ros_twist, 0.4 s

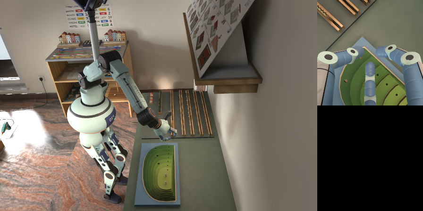R 586 -194 977, 35 47 -81, 54 -81 -23, 25, tips 0 -20 147, 17 10 147, -18 10 146. Base. Camera 879 -1192 1909, -27 77 -57, 95 30 -6

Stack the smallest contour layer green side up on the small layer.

twist: {linear: {x: -0.018, y: 0.117, z: -0.013}, angular: {x: -0.38, y: -0.08, z: 0.58}}
gripper: {position: 0.025}
thumb: {thumb_x: 0.000, thumb_y: 0.000, thumb_z: 0.000}
index: {index_x: 0.000, index_y: 0.000, index_z: 0.000}
middle: {middle_x: 0.000, middle_y: 0.000, middle_z: 0.000}
cmd_vel: {linear: {x: 0.000, y: 0.000}, angular: {z: 0.000}}
